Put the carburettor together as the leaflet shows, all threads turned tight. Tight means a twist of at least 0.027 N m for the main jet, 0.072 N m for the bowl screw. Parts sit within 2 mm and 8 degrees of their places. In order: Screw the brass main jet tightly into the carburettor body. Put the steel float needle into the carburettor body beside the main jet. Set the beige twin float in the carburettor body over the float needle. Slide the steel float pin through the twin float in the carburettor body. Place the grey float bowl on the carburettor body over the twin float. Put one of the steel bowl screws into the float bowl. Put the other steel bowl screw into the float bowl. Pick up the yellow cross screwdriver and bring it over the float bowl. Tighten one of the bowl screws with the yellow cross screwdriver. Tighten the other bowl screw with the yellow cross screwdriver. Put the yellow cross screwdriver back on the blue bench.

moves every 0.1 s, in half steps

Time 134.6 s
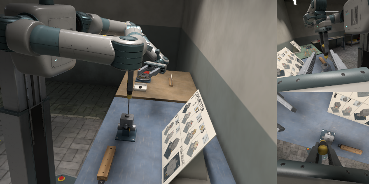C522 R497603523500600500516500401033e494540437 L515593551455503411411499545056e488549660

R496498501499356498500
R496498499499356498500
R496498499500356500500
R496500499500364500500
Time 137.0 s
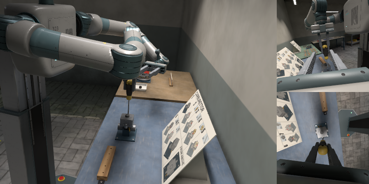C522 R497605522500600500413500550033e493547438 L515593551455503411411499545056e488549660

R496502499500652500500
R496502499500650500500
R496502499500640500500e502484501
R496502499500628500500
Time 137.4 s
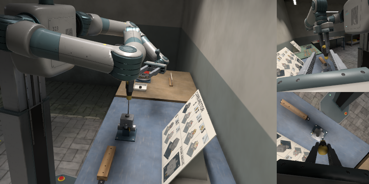C522 R497605522500600500475500597033e493548438 L515593551455503411411499545056e488549660

R496502499500620500500
R496502499500608500500
R498502499500578500500
hold
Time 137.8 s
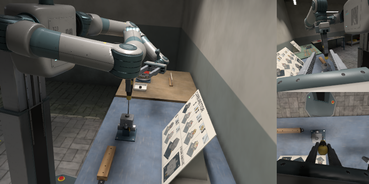C522 R497605523500600500529500596033e493547438 L515593551455503411411499545056e488549660

R498502499500520500500
hold
hold
hold
R498494499
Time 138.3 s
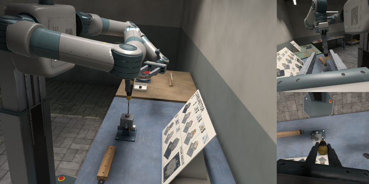C522 R497605523500600500534500594033e493547438 L515593551455503411411499545056e488549660

R497488497500492500500
R497486497500456500500
R497488497500414500500
R497492497500380500500
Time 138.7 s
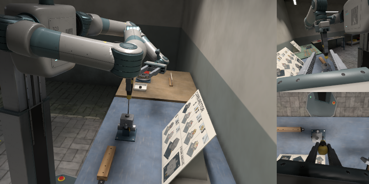C522 R497604522500600500515500599033e493546438 L515593551455503411411499545056e488549660

R497496497500364500500
R497498497500360500500
R498498499500358500500
R498498499500356500500
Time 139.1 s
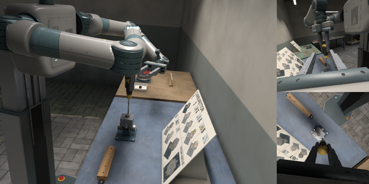C522 R497604522500600500443500582033e493544438 L515593551455503411411499545056e488549660

R498498499500356500500
R499498498500356500500
R499496498500356500500
R499496498500356500500
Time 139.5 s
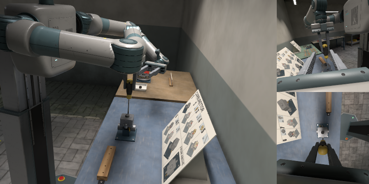C522 R497604522500600500401500516033e493542437 L515593551455503411411499545056e488549660

R499498498500356500500
R498498499500358500500
R498498501500358500500
R498498501500356500500
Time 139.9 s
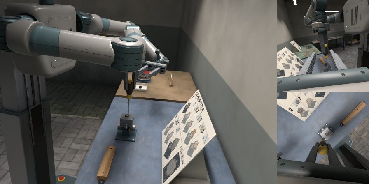C522 R497604522500600500419500441033e494541437 L515593551455503411411499545056e488549660

R498498501500356500500
R498498501500356500500
R498498501500356500500
R498498501500356500500
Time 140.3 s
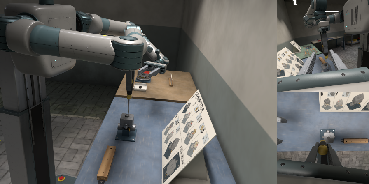C522 R497604523500600500486500401033e494540437 L515593551455503411411499545056e488549660

R496498499499356498500
R496498499499356498500
R496498499499356498500
R496498499498356501500
